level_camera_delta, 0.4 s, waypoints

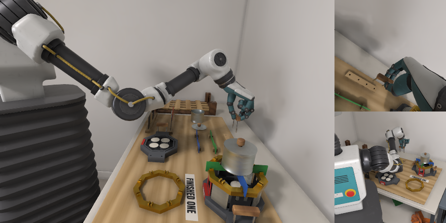R 267 227 577, 4 100 -1, 100 -4 -9, 9, tips 15 33 124, 25 56 126, 6 58 125, -10 42 56, -22 42 51. Base. Camera 391, 0 35 94, 100 -1 0

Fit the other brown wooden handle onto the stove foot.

R500493499501500500491t502519494i497488495m499493496r500501500l500500500 B500500500
